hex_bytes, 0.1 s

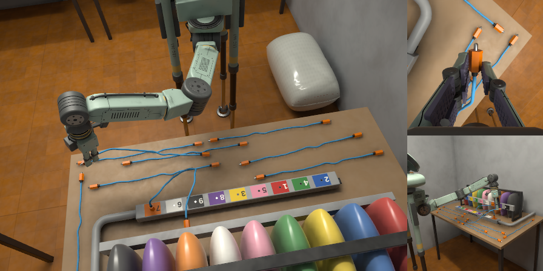R -411 855 471, -19 98 -2, -69 -12 72, 17. Base. Camera 1078, -5 85 53, 100 5 0

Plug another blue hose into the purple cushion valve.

8016EF7617FF8336C7FFF800800800
